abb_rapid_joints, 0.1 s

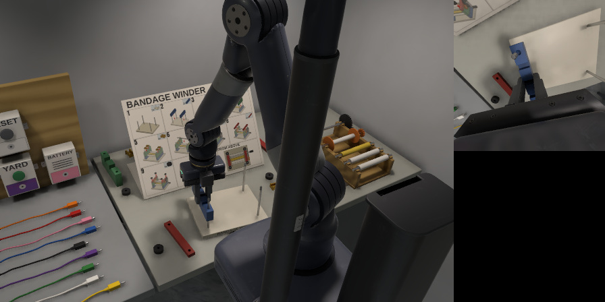R joints -21 33 119 -1 28 29, 347 112 83, 0 0 -100, -12 -99 0, 20. Torso joints 582. Base. Camera -409 462 851, 71 -39 -59, -46 -89 4
MoveAbsJ [-21.3,33.4,118.6,-0.5,27.9,28.6], vmax, fine, tool0;
g_MoveTo 19.6;
Set_torso [581.5];
Set_base [0.0,0.0,0.0];

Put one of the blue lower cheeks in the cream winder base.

MoveAbsJ [-21.3,38.9,118.6,-0.5,22.4,28.5], vmax, fine, tool0;
g_MoveTo 0.0;
Set_base [-0.2,-0.1,0.0];
